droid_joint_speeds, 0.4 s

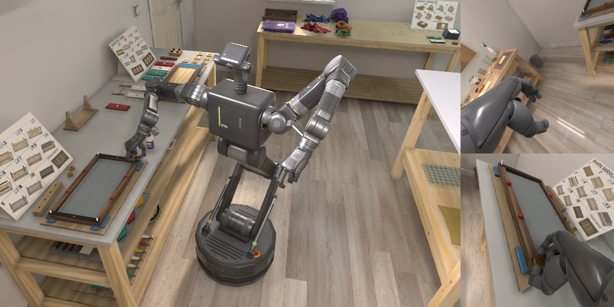R joints -36 77 29 137 42 -71 70, 349 -381 41, 5 7 -100, 92 -39 2, 10, tips 17 30 106, 18 65 108, 7 44 63, -10 38 58, -22 41 52. L joints 21 147 -27 120 -19 37 146, 331 393 271, 0 0 -100, -95 30 0, 46, tips 15 -16 124, 24 -77 125, 6 -77 125, -10 -40 66, -22 -39 60. Torso joints 296. Base. Camera 1235 688 1119, -68 -40 -62, -52 85 1

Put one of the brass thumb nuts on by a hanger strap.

[-0.20, 1.19, -0.20, -0.05, 0.32, -0.34, 2.11, 0.94, 0.000, 0.000, 0.000, 0.000, 0.000, 0.000, 0.000, 0.000, 0.000, 0.000, 0.000, 0.000, 0.000, 0.000, 0.000, 0.00, 0.00, 0.00, 0.00, 0.00, 0.00, 0.00, 0.52, 0.000, 0.000, 0.000, 0.000, 0.000, 0.000, 0.000, 0.000, 0.000, 0.000, 0.000, 0.000, 0.000, 0.000, 0.000, 0.000, 0.000, 0.000, 0.000]
